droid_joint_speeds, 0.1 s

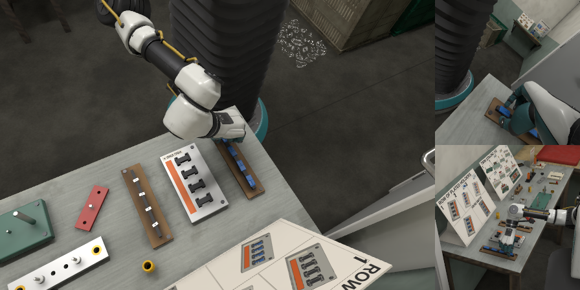R joints 4 42 95 81 -87 -76, 369 -338 27, 0 6 -100, 15 99 6, 12, tips 15 28 124, 15 65 125, 6 44 74, -10 40 66, -22 39 60. Torso joints 397. Base. Camera 625 -629 684, -33 35 -88, 62 78 8

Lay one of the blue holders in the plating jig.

[0.00, 0.00, 0.00, 0.00, 0.00, 0.00, 0.95, 0.000, -0.011, -0.002, 0.000, 0.000, 0.000, 0.000, 0.000, 0.000, 0.000, 0.000, 0.000, 0.000, 0.000, 0.000, 0.000, 0.000, 0.000, 0.00]
